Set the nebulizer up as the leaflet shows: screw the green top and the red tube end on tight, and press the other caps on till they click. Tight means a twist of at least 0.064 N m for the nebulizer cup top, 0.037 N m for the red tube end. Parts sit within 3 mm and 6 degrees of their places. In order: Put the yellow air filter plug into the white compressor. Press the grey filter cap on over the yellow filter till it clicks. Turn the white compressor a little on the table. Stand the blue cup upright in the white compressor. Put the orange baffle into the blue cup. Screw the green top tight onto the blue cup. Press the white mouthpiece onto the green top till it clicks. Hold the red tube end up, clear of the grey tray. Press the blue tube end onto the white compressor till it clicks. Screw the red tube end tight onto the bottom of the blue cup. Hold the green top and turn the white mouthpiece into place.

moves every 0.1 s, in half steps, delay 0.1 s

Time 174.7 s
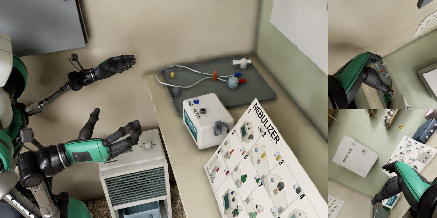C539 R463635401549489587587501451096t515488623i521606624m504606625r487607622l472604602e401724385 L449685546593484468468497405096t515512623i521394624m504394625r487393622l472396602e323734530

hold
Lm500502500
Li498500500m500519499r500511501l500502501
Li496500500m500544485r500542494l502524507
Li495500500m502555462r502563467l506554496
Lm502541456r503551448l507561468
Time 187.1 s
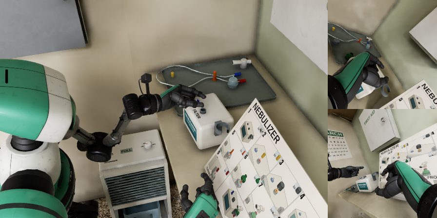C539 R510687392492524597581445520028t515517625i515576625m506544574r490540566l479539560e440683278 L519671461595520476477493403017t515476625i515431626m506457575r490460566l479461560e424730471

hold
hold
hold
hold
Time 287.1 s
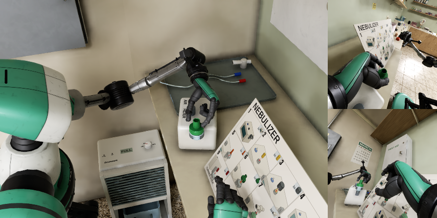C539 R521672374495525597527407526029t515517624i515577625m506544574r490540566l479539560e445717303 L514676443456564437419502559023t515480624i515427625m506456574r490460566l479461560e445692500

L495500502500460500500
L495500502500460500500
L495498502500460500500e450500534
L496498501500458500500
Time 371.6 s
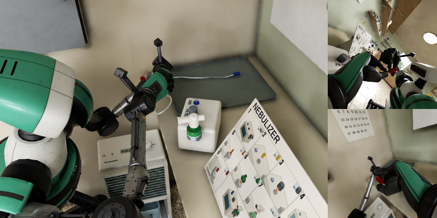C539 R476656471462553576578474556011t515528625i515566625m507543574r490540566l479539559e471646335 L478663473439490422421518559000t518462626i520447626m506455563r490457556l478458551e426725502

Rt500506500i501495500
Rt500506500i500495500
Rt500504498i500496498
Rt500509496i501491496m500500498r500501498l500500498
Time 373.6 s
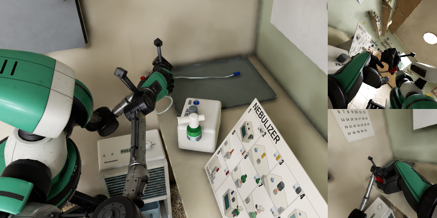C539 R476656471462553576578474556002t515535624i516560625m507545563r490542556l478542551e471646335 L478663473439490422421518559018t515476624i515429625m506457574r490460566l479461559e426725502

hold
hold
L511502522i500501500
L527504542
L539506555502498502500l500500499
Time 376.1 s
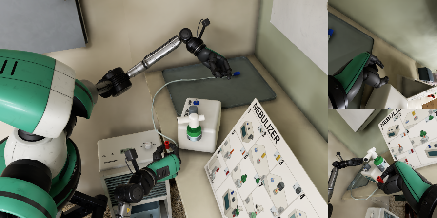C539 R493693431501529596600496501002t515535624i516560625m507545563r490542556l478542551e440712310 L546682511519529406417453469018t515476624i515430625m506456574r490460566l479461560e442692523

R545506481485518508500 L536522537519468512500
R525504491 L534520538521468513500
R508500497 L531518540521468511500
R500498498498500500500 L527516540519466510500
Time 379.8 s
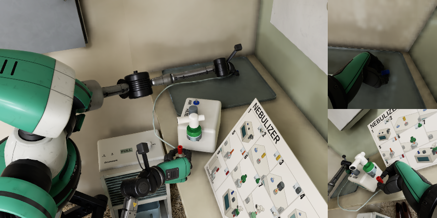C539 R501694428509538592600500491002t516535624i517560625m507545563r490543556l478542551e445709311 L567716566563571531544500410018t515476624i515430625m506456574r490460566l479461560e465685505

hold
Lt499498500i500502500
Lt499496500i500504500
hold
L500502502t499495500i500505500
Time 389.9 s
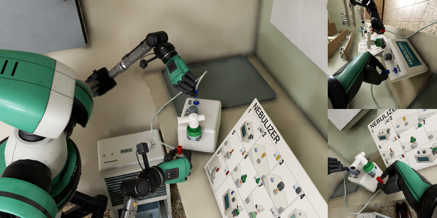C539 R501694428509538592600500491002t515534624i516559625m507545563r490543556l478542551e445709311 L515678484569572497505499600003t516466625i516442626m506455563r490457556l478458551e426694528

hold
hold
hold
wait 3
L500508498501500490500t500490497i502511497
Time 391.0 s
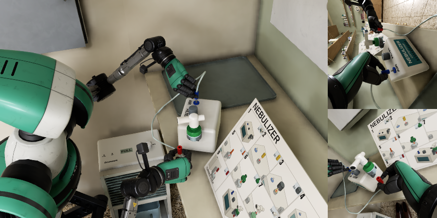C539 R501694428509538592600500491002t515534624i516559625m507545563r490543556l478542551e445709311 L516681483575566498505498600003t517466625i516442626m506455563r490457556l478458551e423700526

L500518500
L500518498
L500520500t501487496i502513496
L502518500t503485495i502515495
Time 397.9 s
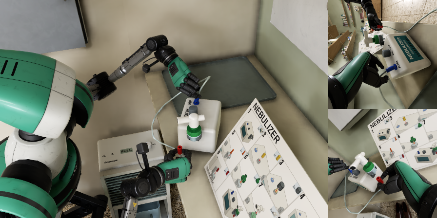C539 R501694428509537592600500491002t515534624i516559625m507545563r490543556l478542551e445709311 L519680484576565499505497600013t515473624i515433625m507456574r490460566l479461560e425698527

Lt500498500i500502500
Lt500496500i500504500
Lt500496500
Lt500496500i501504500
Lt500497500i501504500
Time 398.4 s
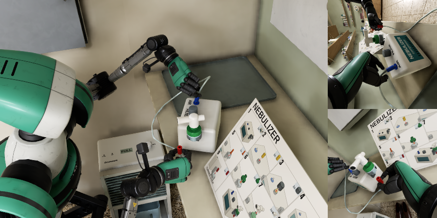C539 R501694428509537592600500491002t515534624i516559625m507545563r490543556l478542551e445709311 L519679484576565498505497600008t515469624i515436625m507456574r490460566l479461560e425698527

Lt499497500i500504500
Lt500497500i500504500
Lt500496500i500504500
Lt500496500i500504500
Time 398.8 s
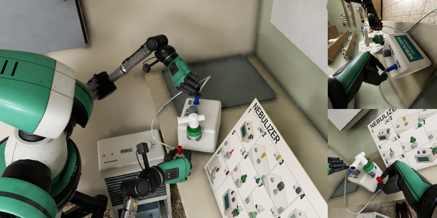C539 R501694428509537592600500491002t515534624i516559625m507545563r490543556l478542551e445709311 L519679484576565498505497600002t515466624i516441625m507456574r490460566l479461560e425698527

Lt500496500i501504500
Lt500496500i501505500
Lt500495500i501505500
Lt500494499i500506499
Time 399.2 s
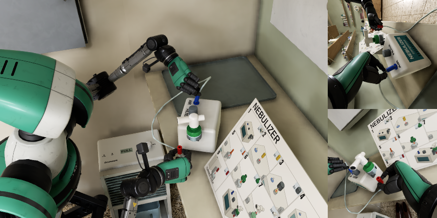C539 R501694428509537592600500491002t515534624i516559625m507545563r490543556l478542551e445709311 L519679484576565498505497600000t515463625i516445626m507456574r490460566l479461560e425698527

Lt500492500
Lt501493498
Lt501488496i502512496m500500498r500500499l500499499
Lt502482493i503519493m500500497r500500497l501500497
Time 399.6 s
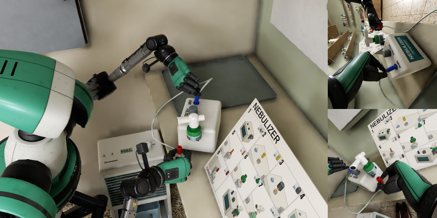C539 R501694428509537592600500491002t515534624i516559625m507545563r490543556l478542551e445709311 L519679484576565498505497600000t514462626i516445626m507456574r490460566l479461560e425698527

Lt502479492i503520492m500500497
Lm500500497r500500497l501499497
Li503520492m500500497r500500497l501500497
Lt498479492i497519492m500500497l500500498
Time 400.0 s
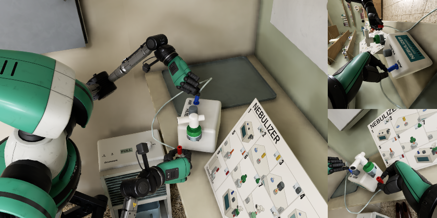C539 R501694428509537592600500491002t515534624i516559625m507545563r490543556l478542551e445709311 L519678484576564498504497600000t519463626i523447626m507456570r490460562l479461556e425698527

Lm500500497r500500497l500500498
Lm500500497l500500498
Lm500500497r500499497l500499498
Lm500500497l500499498
hold
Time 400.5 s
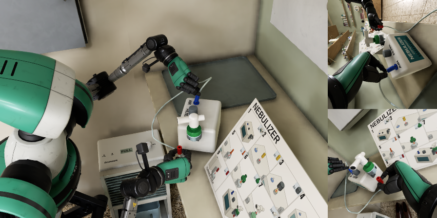C539 R501694428509537592600500491002t515534624i516559625m507545563r490543556l478542551e445709311 L519679484576565498505497600000t516463626i518447626m507456566r491459559l479460553e425698527

Lm500499498r499499498l500499499
hold
Lr499499499l500499499
Lr500498499
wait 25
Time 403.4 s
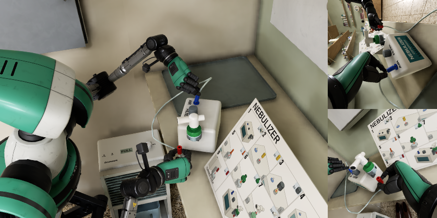C539 R501694428509537592600500491002t515534624i516559625m507545563r490543556l478542551e445709311 L519679484576565498505497600000t516463626i518447626m507455563r490457556l478458551e425698527

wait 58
Rt502514496i502487496
L500502502t501476491i502522491
L492504499t502475490i503523490
L488508497t502474490
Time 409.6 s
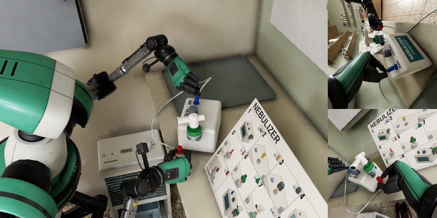C539 R501694428509537592600500491002t515535624i516559625m507545563r490543556l478542551e445709311 L519679484576565498505497600000t516463626i518447626m507455563r490457556l478458551e425698527

L490514497
L494518497
L498522498
L500526500
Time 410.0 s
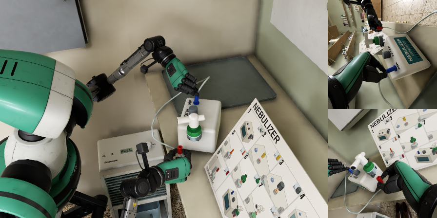C539 R501694428509537592600500491002t516535624i516560625m507545563r490543556l478542551e445709311 L517680484577564499504497600000t515463626i516447626m507455563r490457556l478458551e424700526

L502524500
hold
hold
hold
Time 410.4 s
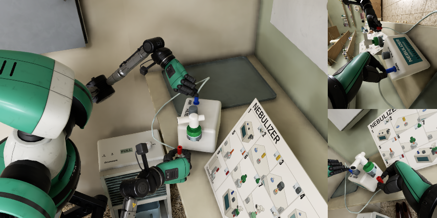C539 R501694427509537592600500491002t516535624i516560625m507545563r490543556l478542551e445709311 L516680483577563499504497600000t515463626i516447626m507455563r490457556l478458551e423701525

hold
Rt501512496i503485494
hold
hold
hold
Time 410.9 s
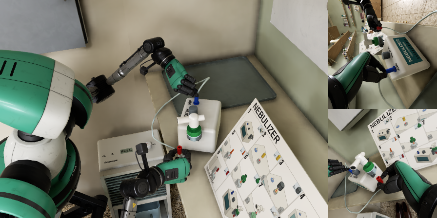C539 R501694427509537592600500491002t516535624i516559625m507545563r490543556l478542551e445709311 L516680483577563499504497600000t515463626i516447626m507455563r490457556l478458551e423701525

hold
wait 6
Lt503474490
Ri501487495
hold
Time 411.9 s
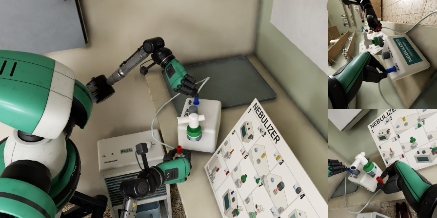C539 R501694427509537592600500491002t516535624i517559625m507545563r490543556l478542551e445709311 L516680483577563499504497600000t515463626i516447626m507455563r490457556l478458551e423701525

hold
hold
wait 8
L504526502t503473489i505524489
L504530502
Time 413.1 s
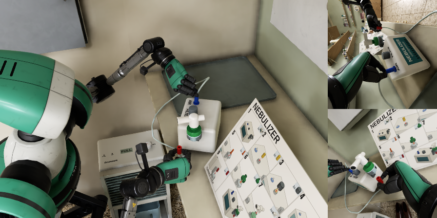C539 R501694427509537592600500491002t516535624i516559625m507545563r490543556l478542551e445709311 L516680483577563499504497600000t514463626i516447626m507455563r490457556l478458551e423701525

L504534500
L504534500
hold
hold
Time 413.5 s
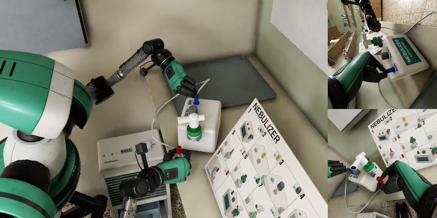C539 R500693427509537592600500491002t516535624i516559625m507545563r490543556l478542551e445709311 L516681484578563499504497600000t514463626i516447626m507455563r490457556l478458551e423702525

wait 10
Rt500513495
hold
hold
hold
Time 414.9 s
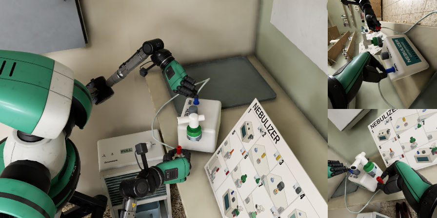C539 R500693427509537592600500491002t515535624i516559625m507545563r490543556l478542551e445709311 L516681483578563499504497600000t514463626i516447626m507455563r490457556l478458551e423702525

hold
hold
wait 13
L506528501
L506518501
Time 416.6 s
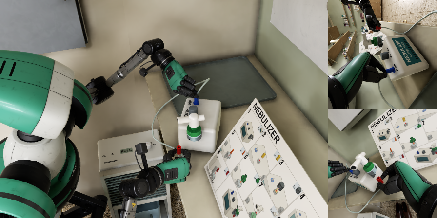C539 R500693427509537592600500491002t515535624i516559625m507545563r490543556l478542551e445709311 L516681483578563499504497600000t514463626i516447626m507455563r490457556l478458551e423702525

L504508500t503474490i505523490
L502500500t503475490i504523490
L500492500t503476491i504522491
L500494500
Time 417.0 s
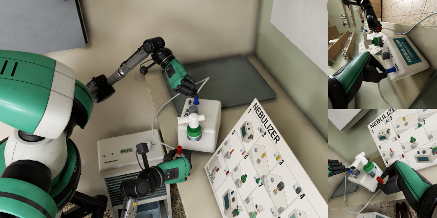C539 R501694428509537592600500491002t515535624i516559625m507545563r490543556l478542551e445709311 L516681483577564499504497600000t514463626i516447626m507455563r490457556l478458551e423701526

hold
Lt501481493i502516494
Lt501485495i501511496
Li502512496
Lt502482494i503514495
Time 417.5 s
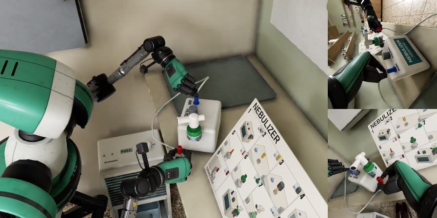C539 R501693428509537592600500491002t515535624i516559625m507545563r490543556l478542551e445709311 L516680483576565498505497600000t515464626i516448626m507455563r490457556l478458551e424700526

Lt502479493i503516494
Lt502478493i503518493
Lt500480493i500516493
Lt501478492i501518492
Lt499483495i498512495
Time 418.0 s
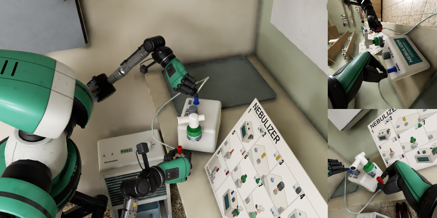C539 R501694428509537592600500491002t515535624i516559625m507545563r490543556l478542551e445709311 L516680483576565498505497600000t517464626i520448626m507455563r490457556l478458551e424700526

L498506502t495480494i493513495
Lt499478493i499516493
Lt501485495i502514495
hold
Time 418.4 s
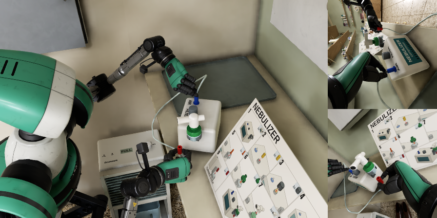C539 R501694428509538592600500491002t515535624i516559625m507545563r490543556l478542551e445709311 L516680484576565498505497600000t515462626i516446626m507455563r490457556l478458551e424700526

hold
hold
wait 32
Rt501513497i502486495
hold
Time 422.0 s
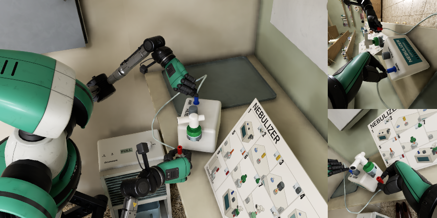C539 R501694428509538592600500491002t515535624i516559625m507545563r490543556l478542551e445709311 L516680484576565499505497600000t515462626i516446626m507455563r490457556l478458551e424700526

hold
hold
hold
hold
